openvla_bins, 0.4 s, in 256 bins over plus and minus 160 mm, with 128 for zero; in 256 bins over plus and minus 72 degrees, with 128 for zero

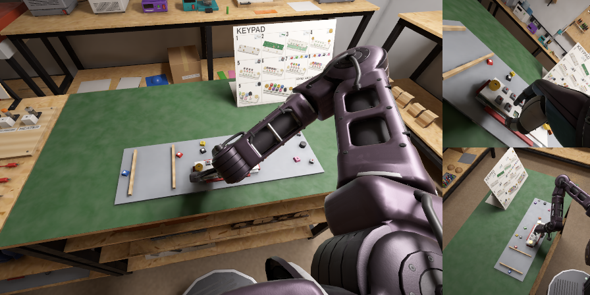R -6 66 577, 0 62 78, -15 -78 61, 15, tips 12 22 104, 12 61 106, 5 37 62, -8 34 55, -18 32 50. Base. Head -24 52. Camera 557, 0 -62 -78

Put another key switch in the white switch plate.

169 121 132 129 135 138 44 128 128 128 128 126 128 128 128 128 128 128 128 128 128 128 128 128 128 128 128
